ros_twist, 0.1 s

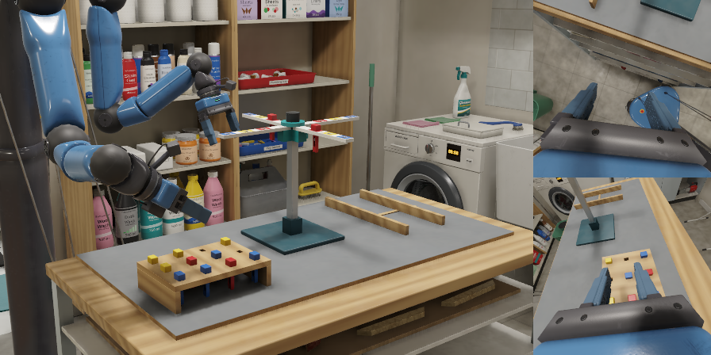R 499 -458 174, 58 58 -57, 71 -71 -1, 42. L 422 196 197, 36 -16 -92, -60 -80 -9, 84. Base. Camera 843 -1802 612, -14 96 -26, 99 15 0

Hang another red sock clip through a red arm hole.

right_twist: {linear: {x: -0.023, y: -0.048, z: -0.135}, angular: {x: 0.00, y: 0.00, z: 0.00}}
right_gripper: {position: 0.042}
left_twist: {linear: {x: 0.000, y: 0.000, z: 0.000}, angular: {x: 0.00, y: 0.00, z: 0.00}}
left_gripper: {position: 0.084}
cmd_vel: {linear: {x: 0.000, y: 0.000}, angular: {z: 0.00}}
